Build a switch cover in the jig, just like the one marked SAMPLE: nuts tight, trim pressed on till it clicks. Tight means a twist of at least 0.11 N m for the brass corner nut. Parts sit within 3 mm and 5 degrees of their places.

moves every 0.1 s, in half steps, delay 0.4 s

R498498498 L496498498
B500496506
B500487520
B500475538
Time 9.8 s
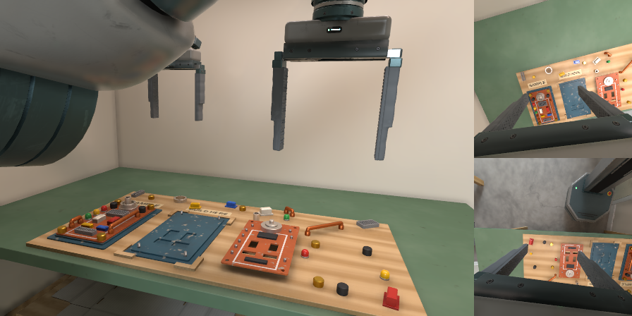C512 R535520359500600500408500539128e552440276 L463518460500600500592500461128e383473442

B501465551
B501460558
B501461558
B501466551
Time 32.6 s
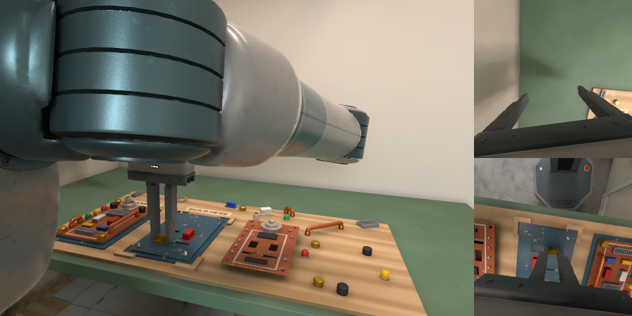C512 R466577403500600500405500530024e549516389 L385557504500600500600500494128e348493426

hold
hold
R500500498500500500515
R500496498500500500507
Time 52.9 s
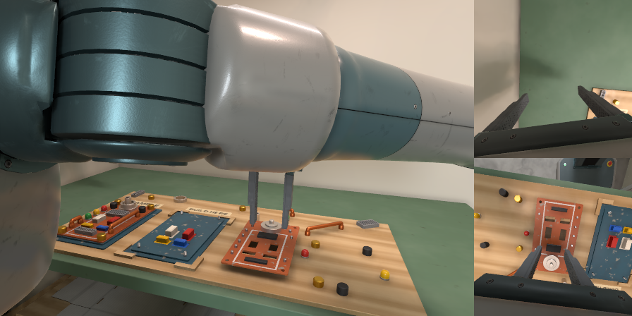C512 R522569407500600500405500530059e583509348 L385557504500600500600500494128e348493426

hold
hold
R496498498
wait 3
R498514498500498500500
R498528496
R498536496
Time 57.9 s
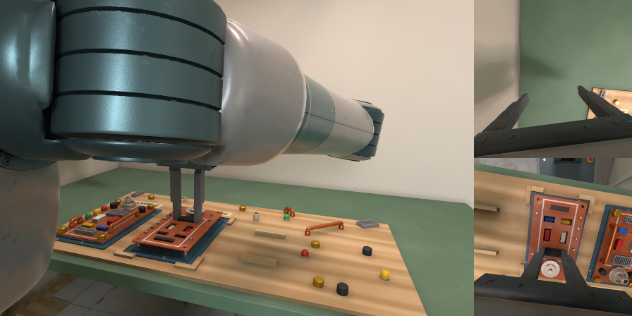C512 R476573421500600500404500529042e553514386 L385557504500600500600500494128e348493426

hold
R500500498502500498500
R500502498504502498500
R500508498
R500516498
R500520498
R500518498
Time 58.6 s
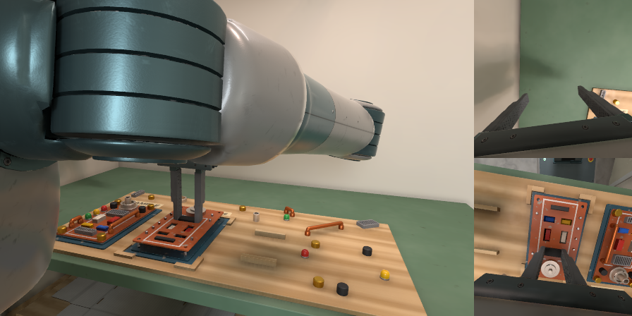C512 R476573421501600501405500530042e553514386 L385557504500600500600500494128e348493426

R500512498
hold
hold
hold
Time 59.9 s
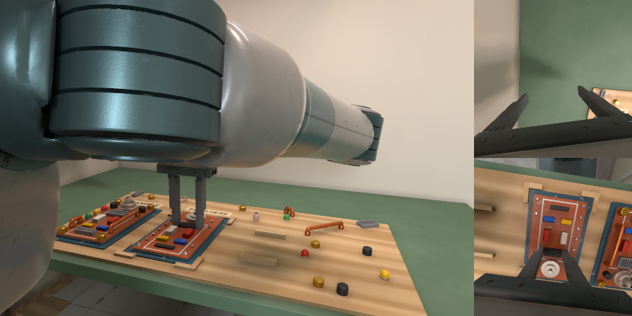C512 R476577421501600501405500530049e553516385 L385557504500600500600500494128e348493426

R559420484500482500500
R591446475500478500500
R616476469498476500485
R628492464498474500500
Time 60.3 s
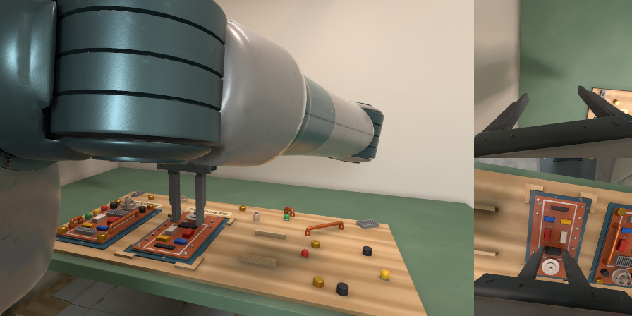C512 R477572421501600501404501529049e554512385 L385557504500600500600500494128e348493426

R632498464498474500500
R630500464500474500500
R630500464500474500500
R628500464500474498500
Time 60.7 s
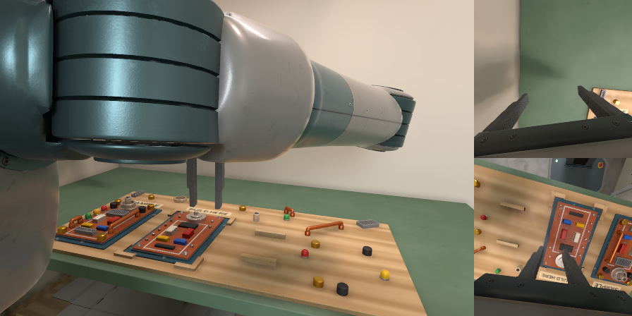C512 R492563417501600501401500516034e568508373 L385557504500600500600500494128e348493426

R630500464498476498500e556484393
R630500464498476498500
R626508467498476498500
R618524469500474500500
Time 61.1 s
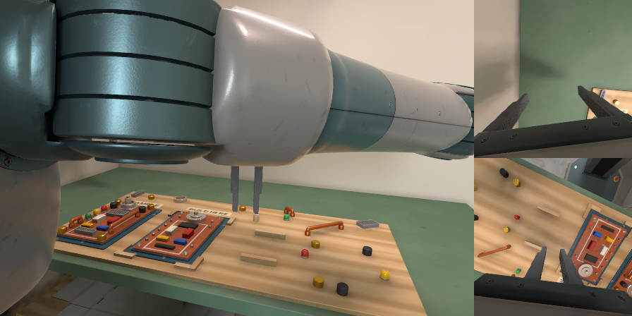C512 R515563411500600501400500501034e581507353 L385557504500600500600500494128e348493426

R595542474500478500500
R559554483500482498500
R525552490
R506540498
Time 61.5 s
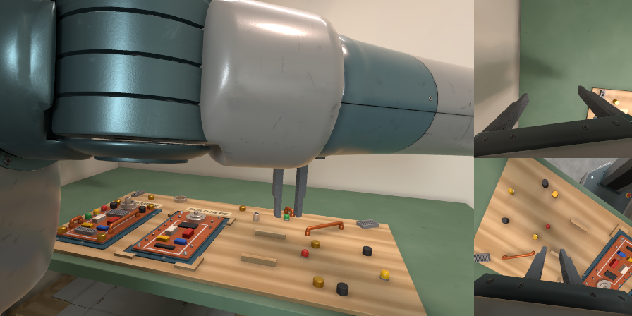C512 R537564406500600500401500486034e588504336 L385557503500600500600500494128e348493426

R500524498
R498510498
R498504498
hold
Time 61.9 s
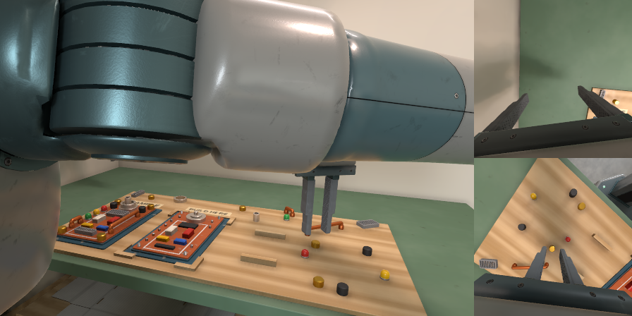C512 R547573403500600500403500477034e590506330 L385557503500600500600500494128e348493426

hold
hold
hold
hold
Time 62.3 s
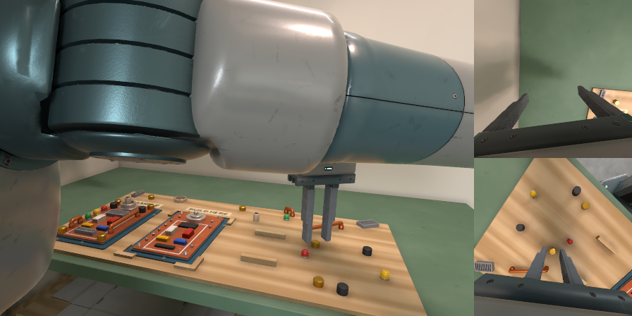C512 R547576403500600500403500476034e590507329 L385557503500600500600500494128e348493426

R496496498
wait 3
R498506502
R498514504
R498518504
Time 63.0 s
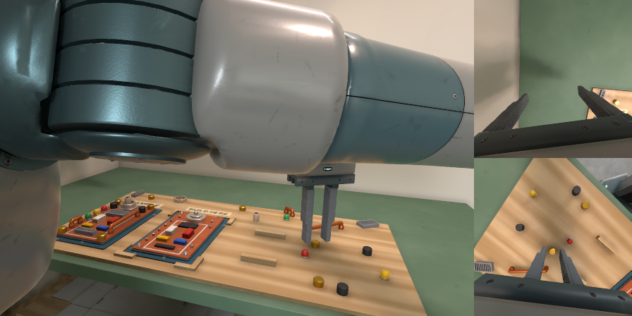C512 R547576403500600500403500477034e590507330 L385557504500600500600500494128e348493426

R498514502
R498508498
hold
hold
hold
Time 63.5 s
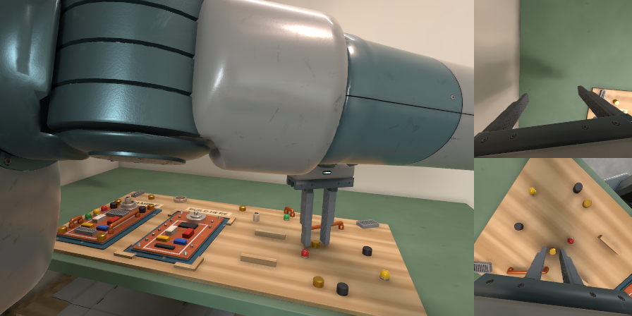C512 R547579404500600500403500477034e590508330 L385557504500600500600500494128e348493426

R498498500500498500466
hold
hold
hold
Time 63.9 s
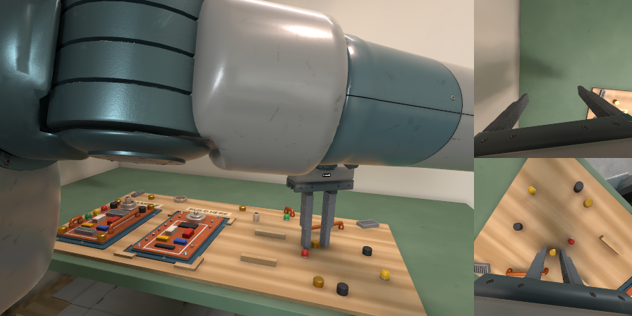C512 R547579404500600500403500477034e590508330 L385557503500600500600500494128e348493426

R498498498
R498500498
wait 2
R498476498500498500500
R494450496500492500500
R474420496500480500500
R449408493500470500500
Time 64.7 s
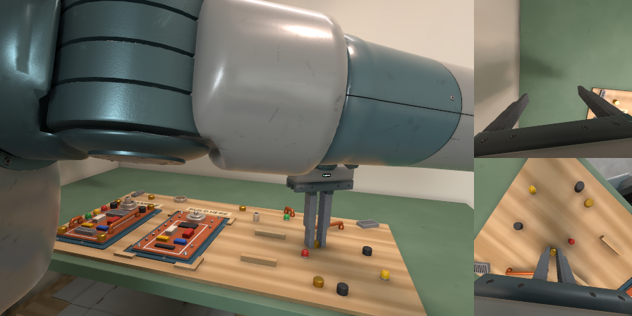C512 R547579404500600500403500476017e590508330 L385557503500600500600500494128e348493426

R411430491500462500500e485480555
R383460489498458500500
R365486488498456500500
R357496486498456500500
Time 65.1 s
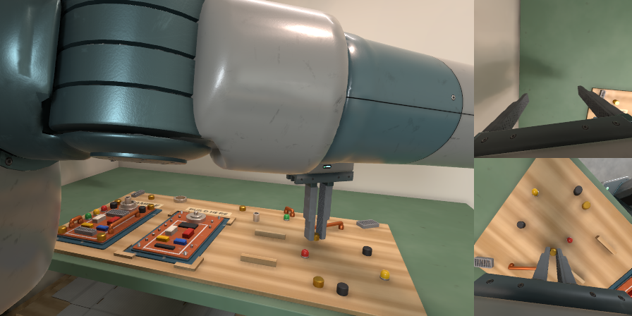C512 R545571404500600500405500469017e589506332 L385557504500600500600500494128e348493426

R355498486500458502500
R355498486500458502500
R357498486500458502500
R357498486500456500500e423510619
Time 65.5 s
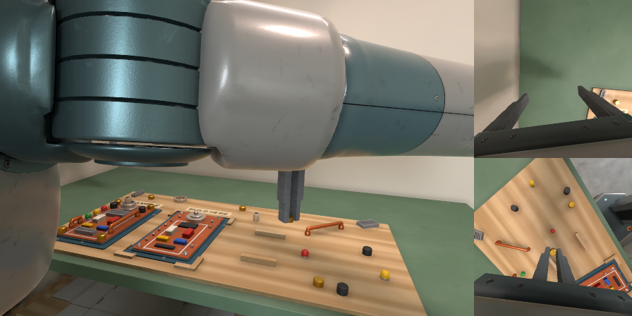C512 R526564402501600500415501447017e585505345 L385557504500600500600500494128e348493426

R355498486500456500500e415510619
R355498486500456500500e401506620
R357498484498458502500
R357498486500458502500
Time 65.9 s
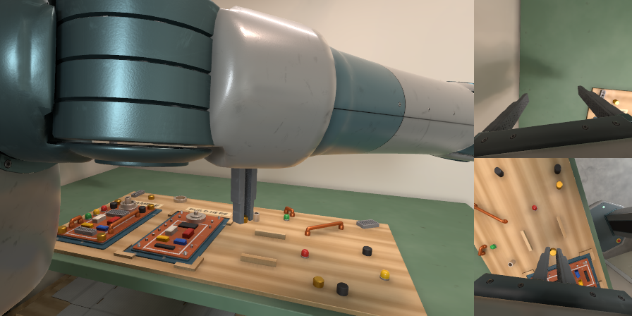C512 R502564400500600500431500427017e574508364 L385557504500600500600500494128e348493426

R359504486500458502500
R367514486500458502500
R399536488500468500500
R437554492500478502500
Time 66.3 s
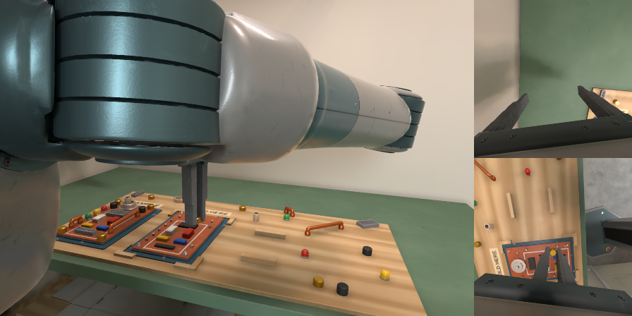C512 R477564398501600500452500412017e556508384 L385557504500600500600500494128e348493426

R474550496
R494534498
R500516498
hold
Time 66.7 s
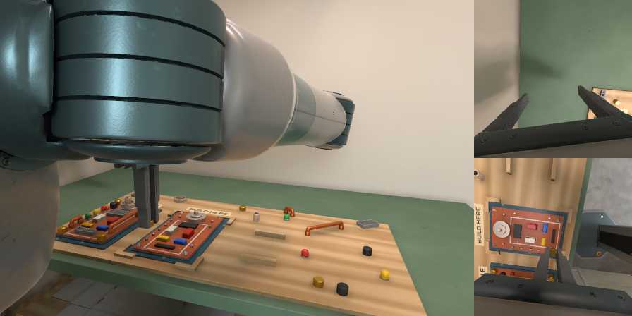C512 R457568396501600500472500404017e539513396 L385557504500600500600500494128e348493426

hold
hold
hold
hold
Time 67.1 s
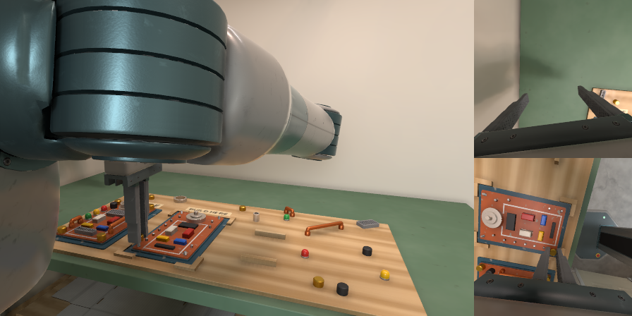C512 R455574396500600500475500403017e539517395 L385557504500600500600500494128e348493426

hold
hold
R502500498
hold
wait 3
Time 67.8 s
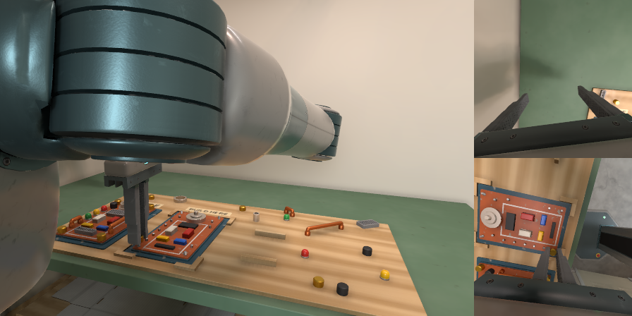C512 R455574396500600500475500403017e539517395 L385557504500600500600500494128e348493426

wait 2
R500500498
R500502496
R500504496
R500506498
R500506498
R500506498
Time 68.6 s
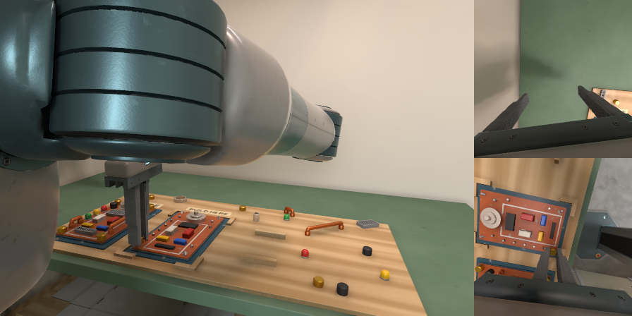C512 R455575396500600500475500403017e539517395 L385557504500600500600500494128e348493426

hold
hold
R500502498500546500500
R500502498500594500500
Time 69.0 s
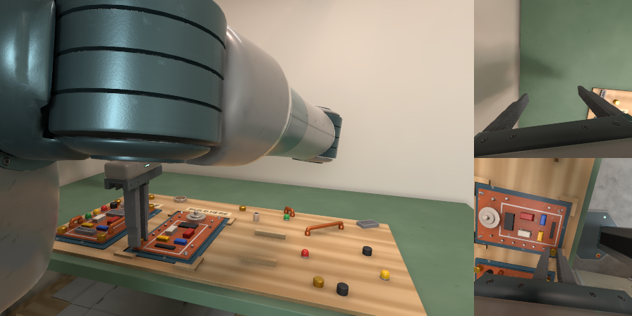C512 R455576396500600500475500403017e539518395 L385557504500600500600500494128e348493426

R500502498500628500500
R500502498500640500500
R500500498500642500500e500520496
R500500496500642500500
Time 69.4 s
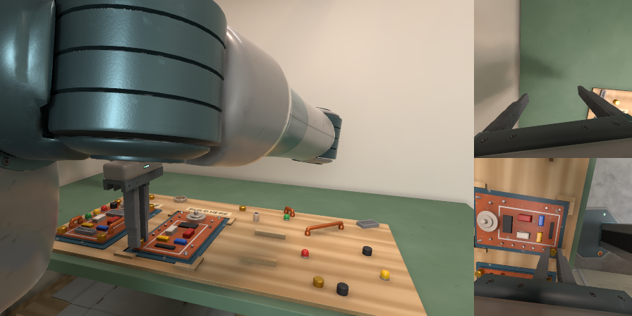C512 R455576396500600500455500411017e539519395 L385557504500600500600500494128e348493426

R500500496500642500500
R498500496500644500500
R498500496500644500500
R498500496500644500500
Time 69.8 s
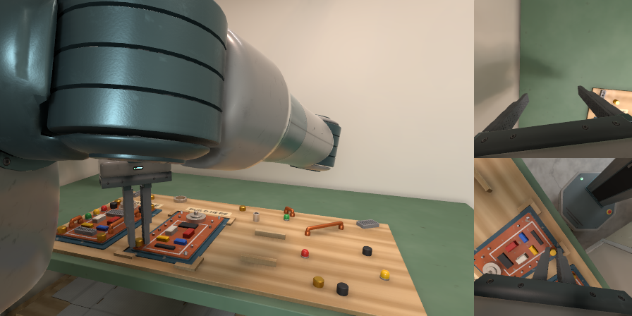C512 R455576396500600500404500472017e538522394 L385557504500600500600500494128e348493426

R498500496500642500500
R498500496500642502500
R498500496500642502500
R498500498500644502500
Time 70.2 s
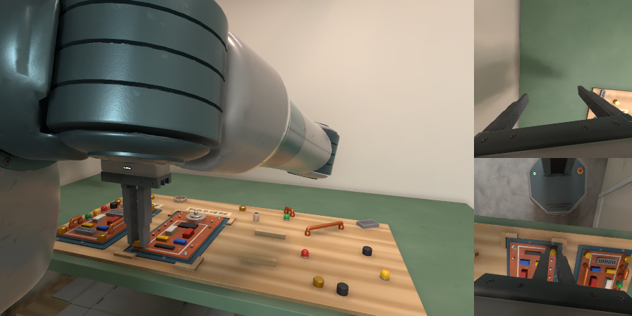C512 R455576396500600500415500552017e537526394 L385557504500600500600500494128e348493426

R498500498500642502500
R498500498500640502500e502500498
R498500498500640500500e504488502
R498500500502640500500
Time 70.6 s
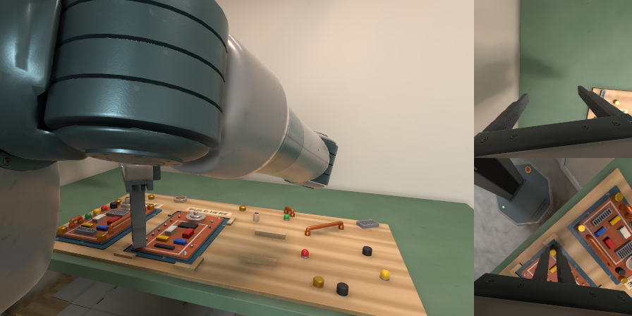C512 R455576396500600500471500596017e536529393 L385557504500600500600500494128e348493426

R498500500502640500500
R498500500502638500500e498510498
R498500500502638500500e504492502
R498500500502638500500
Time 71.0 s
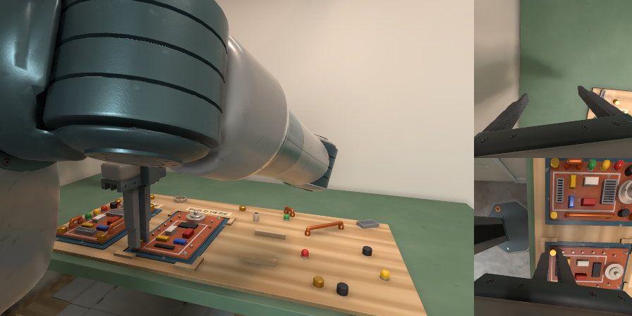C512 R455576396500600500559500581017e536530393 L385557503500600500600500494128e348493426

R498500502502638500500
R500500502502640500500e494516496
R500500502502640500500e502496500
R500500502500640500500e504488502
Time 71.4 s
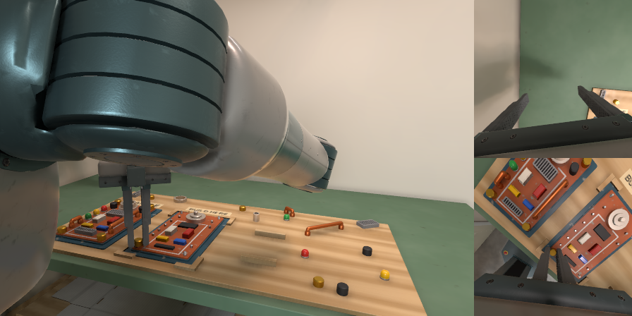C512 R455576396500600500599500513017e536530393 L385557503500600500600500494128e348493426

R500500500500610500500
R502500500500566500500
hold
R502500500
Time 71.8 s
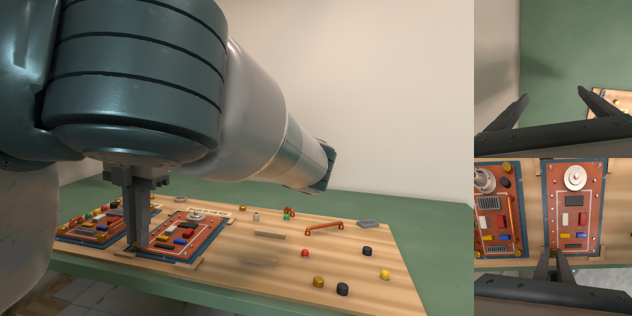C512 R455576396500600500584500445017e536532392 L385557503500600500600500494128e348493426

hold
hold
R502498500500502498515e504492502
R502498500500494498506e506468508
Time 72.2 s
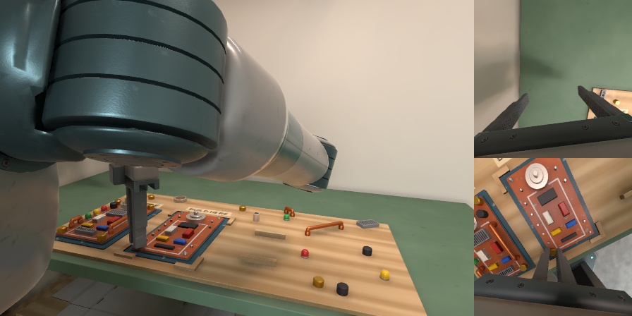C512 R455576396500600500557500418017e536531393 L385557504500600500600500494128e348493426

R500496500502456500500e515428513
R500496498502414500500e517424513
R502496498500384500500
R502498496498370500500
R500498498498368500500
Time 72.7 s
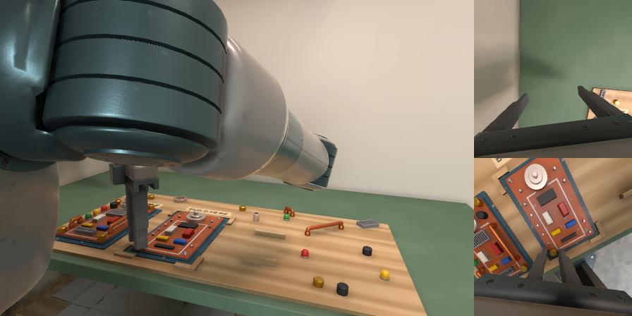C512 R455576396500600500558500419023e537526394 L385557504500600500600500494128e348493426

R500498498500366500500e506480502
R500498498500366502500
R500498498500366502500
R500498498500366500500
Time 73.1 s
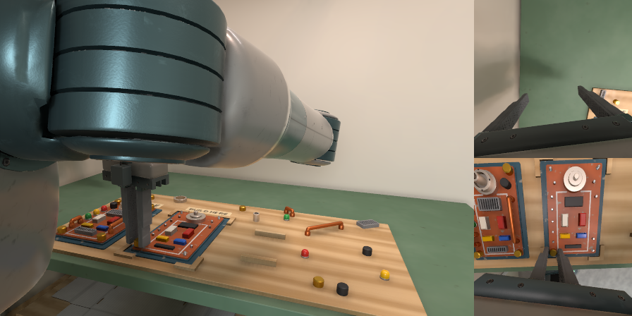C512 R455576396500600500593500462023e538519395 L385557504500600500600500494128e348493426

R500498498500366500500
R500498498500366500500e502484502
R500498498500366500500
R502498498500366500500
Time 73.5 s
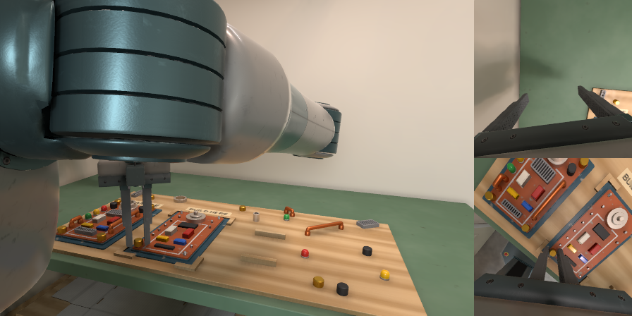C512 R455576396500600500588500548023e539515395 L385557504500600500600500494128e348493426

R500498498500366500500e504480502
R500500498500366500500
R500500498500366500500
R500498498500366500500
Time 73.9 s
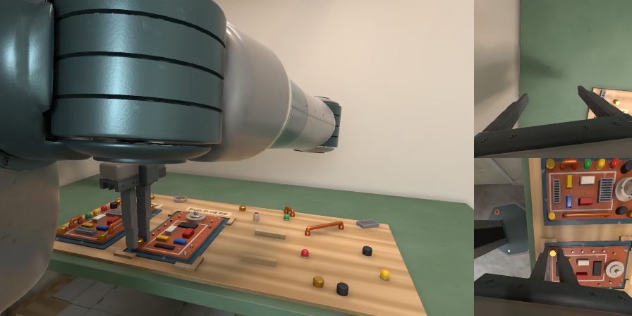C512 R455576396500600500527500596023e539512396 L385557504500600500600500494128e348493426

R500498498500366500500
R502498498500366500500
R502498498500364500500e502482500
R500498498500364500500
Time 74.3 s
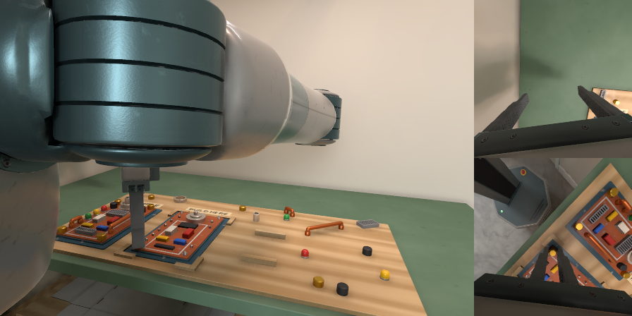C512 R455576396500600500451500587023e539509396 L385557504500600500600500494128e348493426

R500498498500366500500
R500500498500366498500
R500498498500366500500
R500498498500366500500
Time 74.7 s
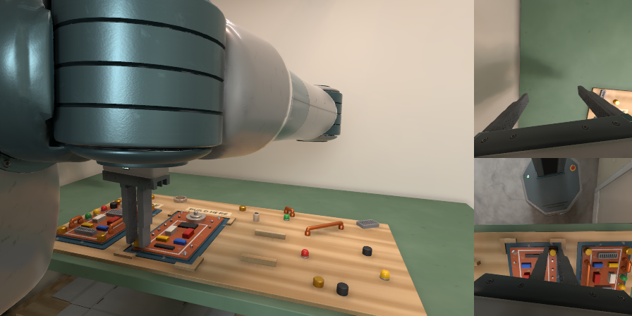C512 R455576396500600500403500526023e539506396 L385557504500600500600500494128e348493426

R500498498500374500500e502486500
R500498498500410500500
R500498498500452500500
hold
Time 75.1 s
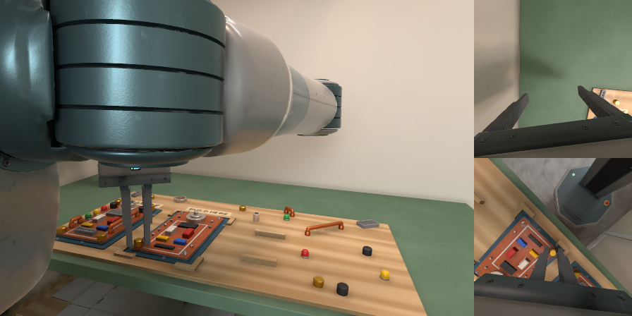C512 R455576396500600500414500449023e539504397 L385557504500600500600500494128e348493426

R500500498500496500477
hold
hold
hold
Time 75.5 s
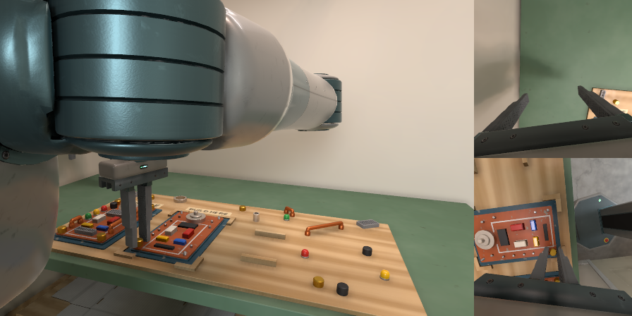C512 R455576396500600500448500415023e539503397 L385557504500600500600500494128e348492426

R502498498502508500500
R502498498502546500500
R502498498500592500500
R500498498500624500500e498510500
R500498498500638500500
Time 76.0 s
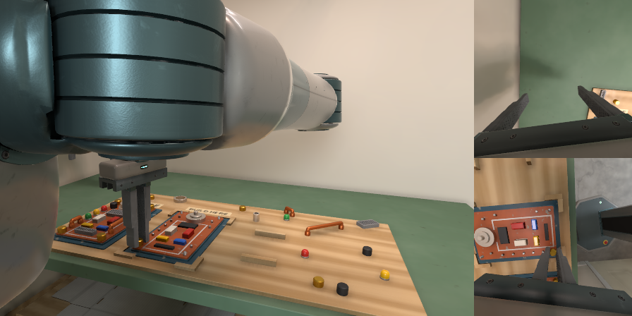C512 R455576396500600500449500414017e539503397 L385557504500600500600500494128e348492426

R500498498500640500500
R500498498500642500500
R500498498500642500500
R500498498500642500500
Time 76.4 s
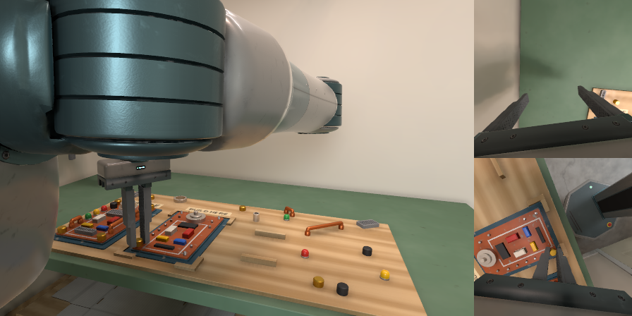C512 R455576396500600500413500451017e539504397 L385557504500600500600500494128e348493426

R500498498500642500500
R500498498500642500500e500512498
R500498498500642500500
R498498498500642500500
